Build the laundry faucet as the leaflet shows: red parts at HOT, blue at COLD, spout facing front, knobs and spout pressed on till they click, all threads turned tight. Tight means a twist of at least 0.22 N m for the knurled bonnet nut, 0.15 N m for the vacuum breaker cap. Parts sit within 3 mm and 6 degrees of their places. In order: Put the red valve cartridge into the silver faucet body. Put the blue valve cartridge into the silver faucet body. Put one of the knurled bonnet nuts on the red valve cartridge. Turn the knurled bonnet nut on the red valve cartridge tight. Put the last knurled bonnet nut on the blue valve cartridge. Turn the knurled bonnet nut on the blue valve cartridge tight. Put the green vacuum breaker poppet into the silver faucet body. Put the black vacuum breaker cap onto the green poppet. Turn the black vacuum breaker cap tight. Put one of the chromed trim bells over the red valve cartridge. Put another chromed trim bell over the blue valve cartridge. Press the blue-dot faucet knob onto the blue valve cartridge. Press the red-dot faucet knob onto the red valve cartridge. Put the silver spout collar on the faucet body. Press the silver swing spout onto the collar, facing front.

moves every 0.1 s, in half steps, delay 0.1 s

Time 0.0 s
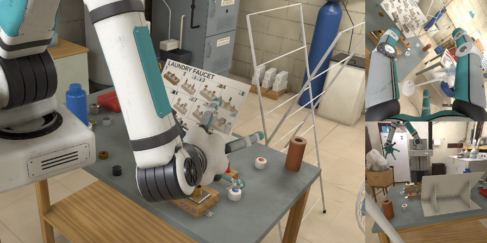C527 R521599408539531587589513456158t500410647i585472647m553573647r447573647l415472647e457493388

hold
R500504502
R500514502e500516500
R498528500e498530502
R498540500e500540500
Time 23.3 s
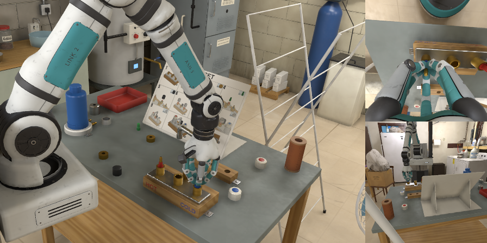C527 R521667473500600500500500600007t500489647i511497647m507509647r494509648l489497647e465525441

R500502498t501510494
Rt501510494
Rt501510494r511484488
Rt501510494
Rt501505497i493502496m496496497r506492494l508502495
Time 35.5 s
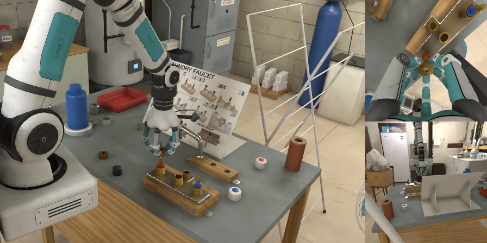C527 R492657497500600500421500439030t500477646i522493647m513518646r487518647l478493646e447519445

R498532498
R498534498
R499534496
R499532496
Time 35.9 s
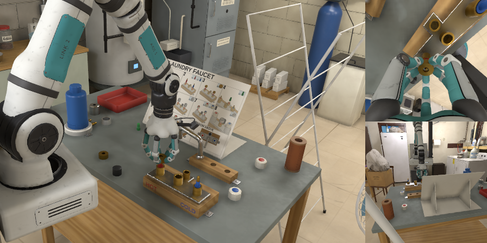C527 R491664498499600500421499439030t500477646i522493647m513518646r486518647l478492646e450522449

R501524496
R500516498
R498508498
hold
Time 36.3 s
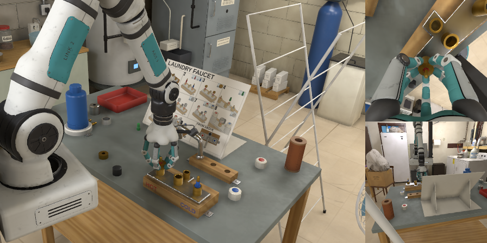C527 R491670497499600500421499439030t500477646i522493647m513518646r486518647l478492646e453524452

hold
R498500498500516500500
R498500498500536500500t500510495i484502492m494490495r508486492l513506493
R498500498500564500500
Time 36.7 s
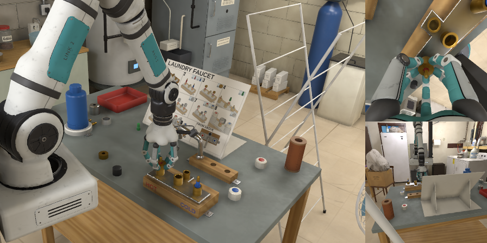C527 R491670497500600500416500446030t500477646i522493647m513518646r486518647l478493646e453524452

R501500496500590500500t500510496i485502493m494491496r507487493l512505494
R501500496500602500500m493492495l512504494
R498500498500604500500i486503493l512503494
R499500496500604500500
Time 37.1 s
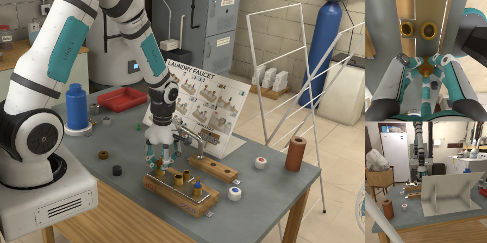C527 R491670497500600500400500499030t500477647i522492647m514518646r486519647l478494646e453524452

R501500496500604502500
R501500496500604502500
R499500496500604500500i487504493m493493496r506487493l513503494
R499500496500604500500
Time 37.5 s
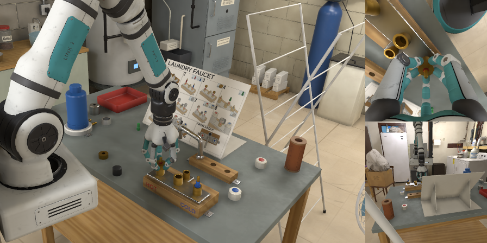C527 R491670497500600500435500576030t500477647i522492647m514518646r486519647l478493646e453524452

R499500496500604500500
R498500498500604500500
R498500498500602500500
R501500496500602500500
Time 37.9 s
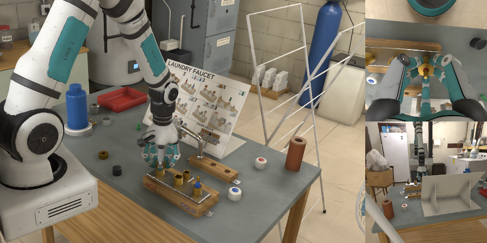C527 R491670497500600500508500600030t500477647i522493646m513519646r486519647l478493646e453524452

R501500496502604500500
R499500496502604500500
R498500498500602500500
R498500498500602502500
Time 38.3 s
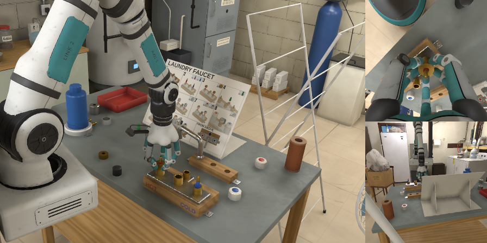C527 R491670497500600500576500565031t500477647i522493646m513519646r486519647l478493646e453524452

R499500496500604500500
R499500496500604500500
R498500498500602500500
R499500496500602500500
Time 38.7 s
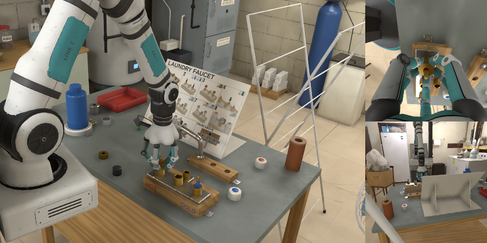C527 R491670497500600500600500503031t500477647i522493646m513519646r486519647l478493646e453524452

R499500496500604500500
R499500496500604500500
R499500496500602500500i486502493m494491495r508487493l512503494
R498500498500602500500
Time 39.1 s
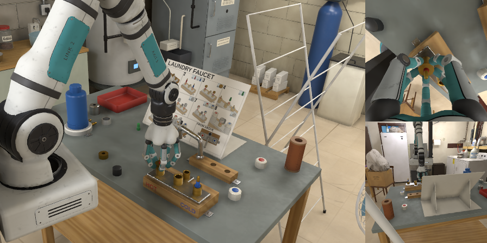C527 R491670497500600500566500425030t500477647i522493646m514519646r486519647l478493646e453524452

R498500498500604500500
R499500496500604500500
R499500496500604500500
R498500498500602500500
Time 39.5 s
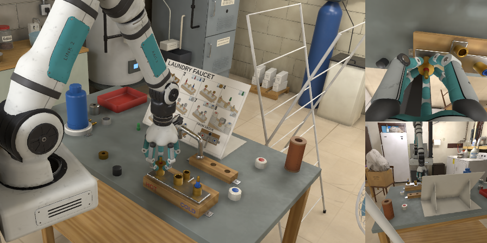C527 R491670497500600500495500400030t500477647i522492646m514518646r486519647l478493646e453524452

R498500498500576500500
R498500498500534500500
hold
Rm492493495
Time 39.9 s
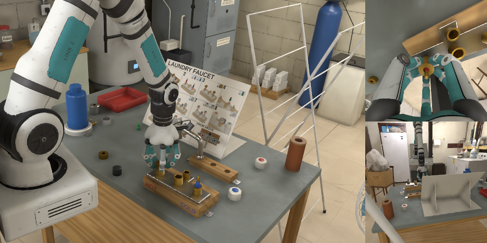C527 R491670497500600501452500412030t500477647i522492647m514518646r487519647l478493646e453524452

R500498498500500500500
hold
hold
hold
hold
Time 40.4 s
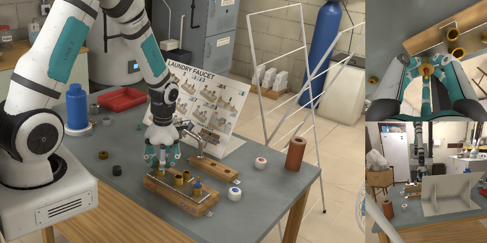C527 R491670497500600500452500412030t500477647i522492646m514519646r486519647l478493646e453524452

R498500498t500505498i492502497m496496498r504493497l507501498
R498500498500498500500t500501500i499500500m500499500r500499500l501500500
Rt500499500i501500500m500501500r500501500l499500500
R498500498500496500500m500501500r500501500
R501500496500484500500t500499499i500499499m500501499r499501499l499500499
R501500496500466500500i500499500
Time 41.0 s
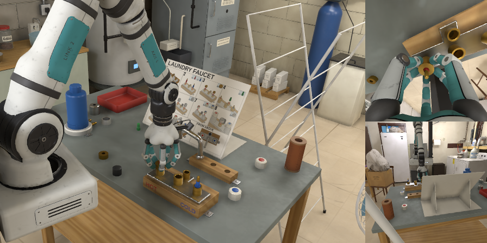C527 R491670498500600500454500411034t500475647i524492647m515520647r486520648l477492647e453524452

R498500498500436500500t500495500i504498500m503503500r497503500l496499500
R498498498500410500500t500495500m504505500r497504500l494498500
R501498496500400500500m503504500r498503500l495499500
R501498496500398500500t500499500m501501500l498499500
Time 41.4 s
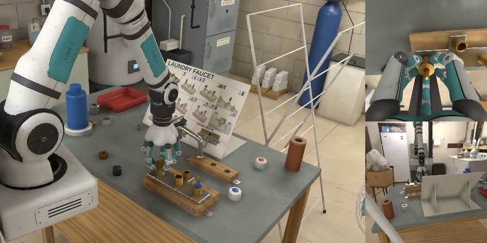C527 R491670497500600500488500401038t500472647i526491647m516522646r484522647l475492646e453524452

R500498498500398500500
R498498498502398500500
R498498498502398500500
R500498498500396500500
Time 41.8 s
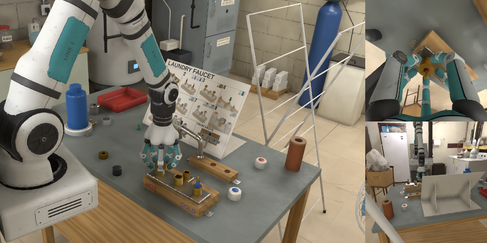C527 R491670497500600500568500426043t500470647i528490647m518524646r483524647l471491646e453524452

R500498498500396500500
R500498498500398500500
R501498496500398500500
R499498496500398500500
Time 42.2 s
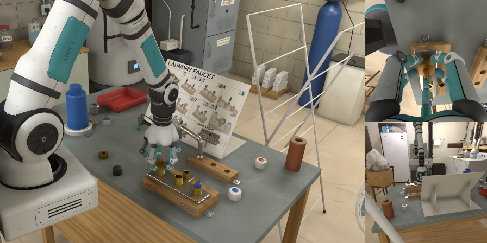C527 R491670497500600500600500495043t500470647i528490647m517524646r483524647l472490646e453524452

R498500498500398500500
R500498498500398500500
R500498498500398500500
R498498498502398500500
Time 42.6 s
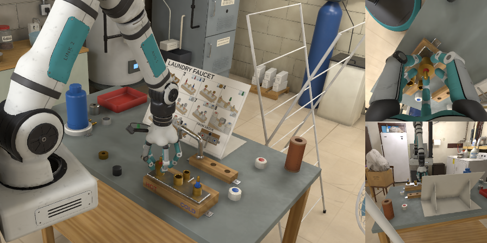C527 R491670497500600500575500566043t500470647i528490647m517524646r483524647l472490646e453524452

R498498498502398500500
R501498496500396500500
R501498496500396500500
R500500498500398500500
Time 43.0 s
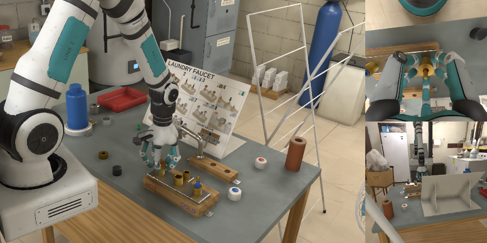C527 R491670497500600500507500600043t500470647i528490647m517524646r483524647l472490646e453524452

R500498498500398500500
R498498498500398500500
R499498496502398500500
R499498496502398500500
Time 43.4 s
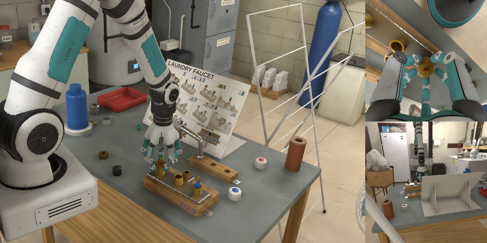C527 R491670498499600500435500576043t500470647i528490647m517524646r483524647l472490646e453524452

R500498498500398498500
R500498498500398498500
R498498498500398500500
R498498498500428500500
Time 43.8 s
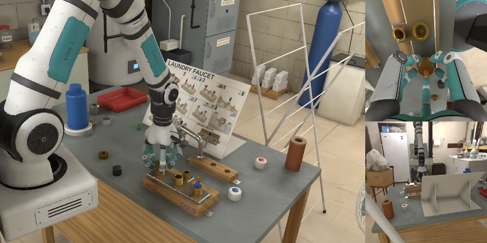C527 R491670497500600500400500509043t500470647i528490647m517524646r483524647l472490646e453524452

R500498498502470500500
hold
R501500496500500500500
hold
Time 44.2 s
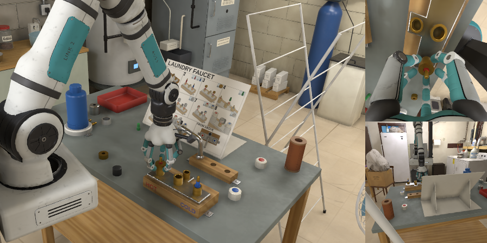C527 R491670498499600500403500476043t500470647i528490647m517524646r483524647l472490646e453524452

R498498498t500501500i499501500r501499500
Rt500504500i495502500m498497501r503496500l503501501
R499498496500502500500t500505500r503495500l504502501
Rt500505500i494502500m497496500r503495500l504502500
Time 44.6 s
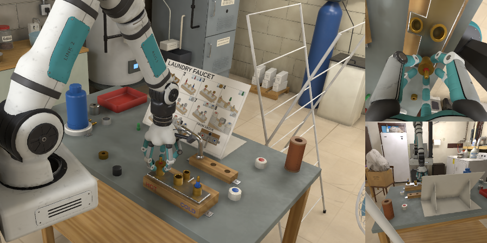C527 R491670497500600500403500476041t500472647i527491647m517523647r483523647l472491646e453524452

R500498498500504500500t500505500i494502500m496495500r504495500l506502500
R500498498500514500500t500500499i494502500m496495500r504495500l506502500
R498498498500528500500i499500499m496495499r501499499l503501499
R498500498500554500500t500505498i494502496m497496497r503494496l505501497
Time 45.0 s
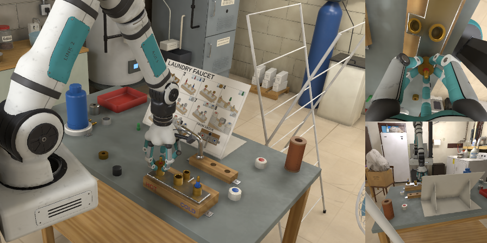C527 R491670497500600500402500481033t500475647i523492648m514519648r486520648l476493648e453524452

R500500498500582500500t500509497i489505494m495493495r506490494l509502495
R500498498500598500500t500511496i485507492m492491493r508487493l514503493
R501498496500602500500i486506493
R500498498500602500500
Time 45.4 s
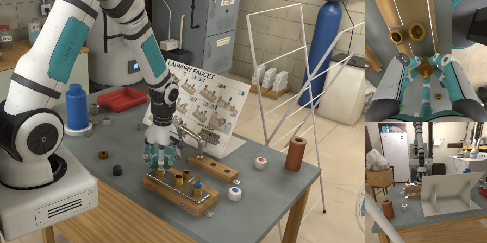C527 R491670497499600500407500536030t500476646i522492647m514518647r487519647l477493647e453524452

R500498498500602500500m493490494
R500498498500604500500
R501498496500604500500
R501498496500602500500
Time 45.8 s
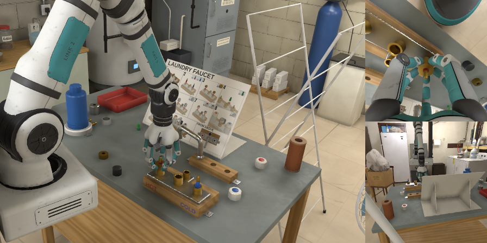C527 R491670497500600500459500591030t500477646i522492647m513518646r487519647l477493647e453524452

R499498496500602500500
R499498496500602500500
R499498496500602500500
R499498496500604500500
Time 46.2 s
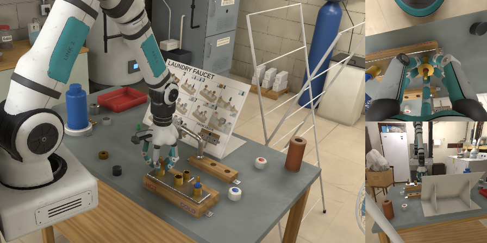C527 R491670498500600500534500594030t500477646i522493647m513518646r487519647l477493647e453524452

R499498496500604500500i487506494r507486493
R499498496500602500500
R499498496500602500500
R499498496500602500500
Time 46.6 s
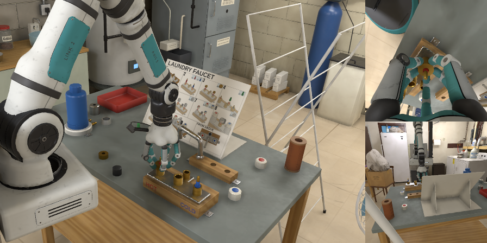C527 R491670498500600500590500543030t500477646i522493647m513518646r487519647l477493647e453524452

R499498496500602500500
R499498496500604500500
R499498496500604500500
R499498496500602500500
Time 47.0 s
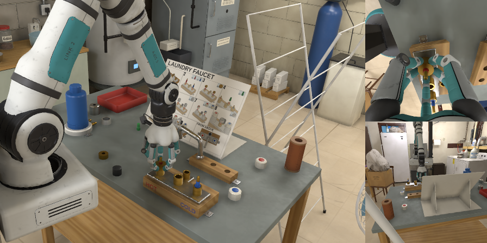C527 R492670498500600500595500468030t500477646i522493647m513518646r487519647l477493647e453524452

R499498496500602500500
R499498496500602500500
R496498497500602500500
R496498497500604500500
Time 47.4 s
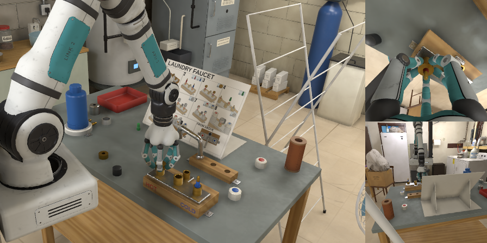C527 R492670497500600500545500411030t500477646i522493647m513518646r487519647l477493647e453524452

R498498498500604500500
R498498498500602500500
R498498498500582500500
R498498498500542500500
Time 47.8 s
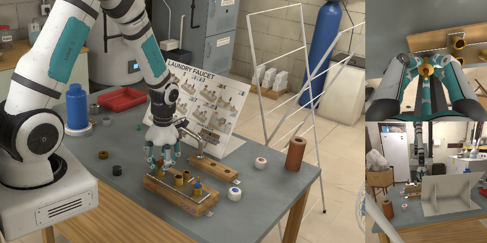C527 R492670497500600500470500405030t500477646i522493647m513518646r487519647l477493647e453524452

R498498498500512500500
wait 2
Rt500505498i492504496m496494497r503492496l507502497
Rt500501500i499500500m500499500r500499500l501500500
R498498498500498500500t500499500i501500500m500501500r500501500l499500500
R498498498500494500500m500501500r500501500
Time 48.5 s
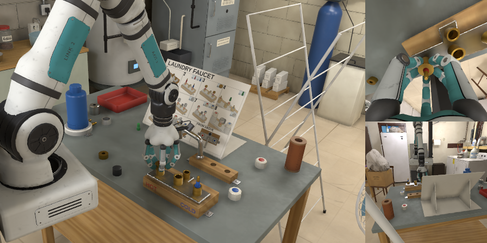C527 R492670497500600500452500412031t500476647i522493647m514519647r486519647l477493647e453524452

R498500498500482500500t500499499i501500499m500501499r499500499l499500499
R498500498500466500500m501501499r499501499
R500498498502436500500t500496500i504498500m503503500r497503500l496498500
R500498498502410500500t500495500i506497499m504504500r497504500
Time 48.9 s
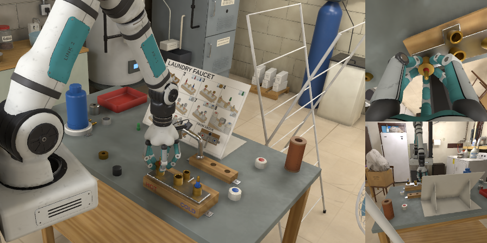C527 R491670497500600500465500406035t500474646i525493647m514521646r486520647l475493646e453524453

R500498498500400500500i505498499m503503500
R500498498500398500500t500499500i502499500m501502500
R501498496500398500500
R499498496500398500500i499501500
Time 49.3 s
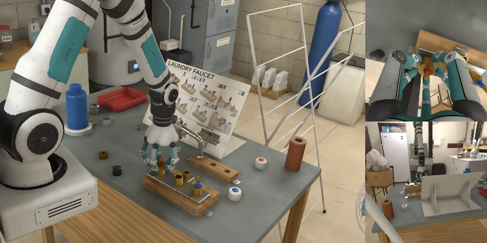C527 R491670498500600500535500406044t500470646i529490646m518524646r483524647l472491647e453524453

R498498498500398500500
R500498498502398500500
R500498498502396500500
R501498496500396500500
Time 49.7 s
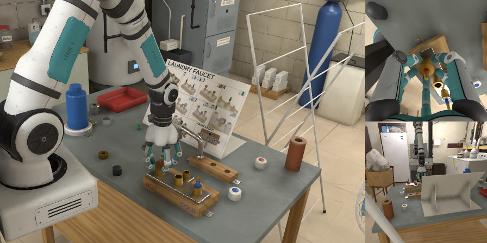C527 R491670497500600500591500458044t500470646i529491647m517524647r483524647l472491647e453524452

R498498498500398500500
R498498498500398500500
R500498498500398500500
R501498496500398500500
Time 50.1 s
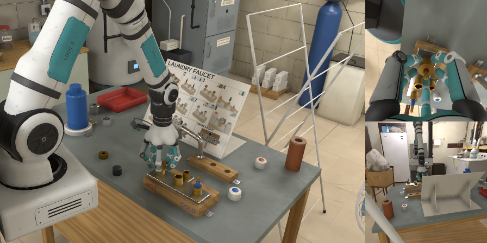C527 R491670497500600500594500533044t500470646i529491647m517524647r483524647l472491647e453524452

R501500496500398500500
R498500498500398500500
R498498498502398500500
R500498498502398500500
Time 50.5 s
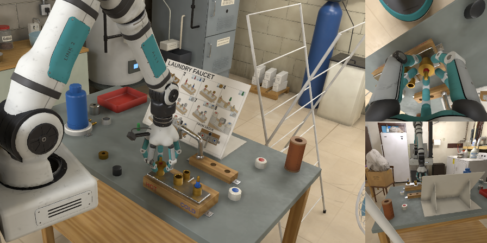C527 R491671497500600500544500590044t500470646i529491647m517524647r483524647l472491647e453525453

R501498496500396500500
R500498498500396500500
R498498498500398500500
R498498498500398498500
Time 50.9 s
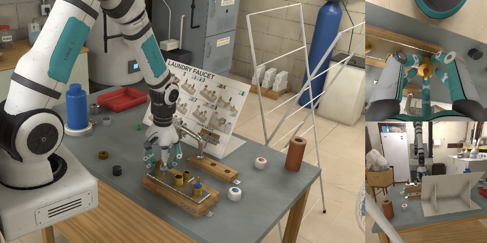C527 R491670497499600500468500595044t500470646i529491647m517524647r483524647l472491647e453525453

R499498496500398498500
R501498496502398500500
R500498498502398500500
R500498498500398500500
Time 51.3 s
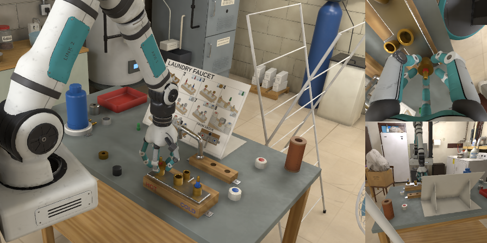C527 R491670497500600500411500546044t500470646i529491647m517524647r483524647l472491647e453524452

R498498498500398500500
R498498498500428500500
R501498496500470500500
hold
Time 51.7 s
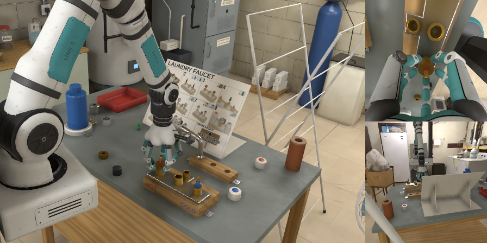C527 R491670497499600500402499483044t500470646i529491647m517524647r483524647l472491647e453524453

hold
R498500498m500499500r501499500l501501500
R498500498500502500500t500504500i496501500m498497500r503496500l504502500
Rt500505500i495501500m497496500r503495500l505502500
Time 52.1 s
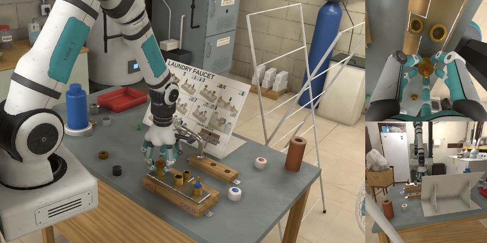C527 R491670497499600500403499476044t500470646i529491647m517524647r483524647l472491647e453525453

R500498498500506500500m497496500r503495500l505502500
R500498498500518500500t500505500i495501500m497496500r503495500l506501500
R498498498500534500500t500501500i495502500m497496500r501499500l506501500
R499498496500564500500t500499500i498501500m500499500l501500499
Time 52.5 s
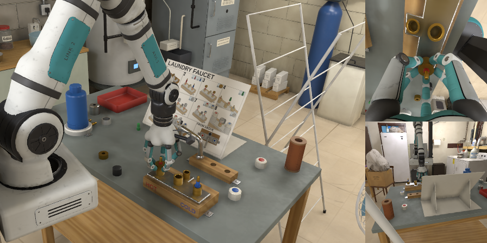C527 R491670498499600500401499486033t500475647i524492647m515520647r486520648l477493648e453525453

R499498496500590500500t500504498i495502497m497496497r504494497l506502497
R499498496500600500500t500508496i492504495m494493495r507490494l511503494
R500498498500602500500t500510496i488505494m492490494r509488493l515504493
R500498498500602500500
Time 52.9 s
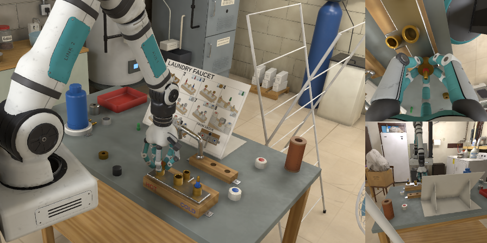C527 R491671497499600500413500550031t500476646i522492646m514519646r486519647l477494647e453525453

R499498496500602500500l514503493
R499498496500602500500i489505494
R499498496500602500500
R499498496500602500500
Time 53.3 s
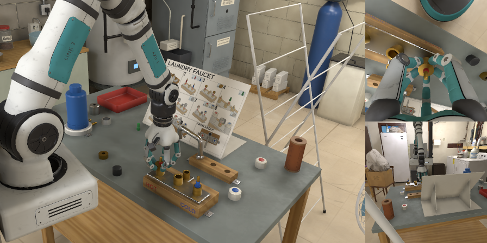C527 R491671497500600500473500596031t500477646i522492646m514519646r487519647l478494647e453525453

R498498498500604500500
R498498498500604500500
R499498496500602500500
R499498496500602500500
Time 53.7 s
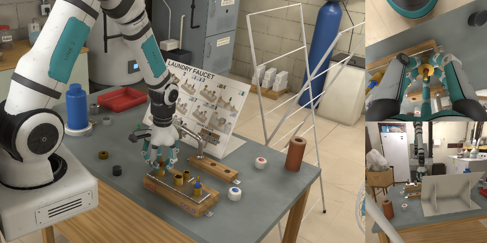C527 R492671497500600500548500588031t500477646i522492646m514519646r487519647l478494647e453525453

R498498498500602500500
R498498498500602500500
R498498498500604500500
R498498498500604500500r507487493l513501494
